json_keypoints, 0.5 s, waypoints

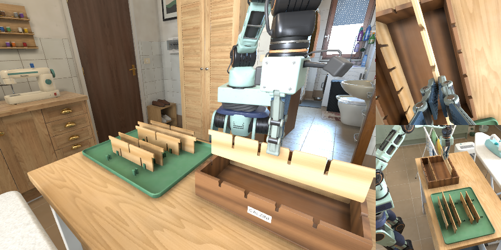R 628 200 172, 0 0 -100, 98 -19 0, 4. Base. Camera 1035 201 364, -83 -43 -36, -45 89 -4
{"arm": {"points": [628.3, 199.3, 291.6, 616.4, 202.0, 171.7, 639.8, 197.4, 171.6]}, "base": [0.0, 0.0, 0.000]}

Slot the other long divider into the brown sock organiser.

{"arm": {"points": [626.8, 200.6, 249.8, 618.0, 202.9, 129.7, 637.6, 199.0, 129.9]}, "base": [-0.1, 0.1, 0.000]}
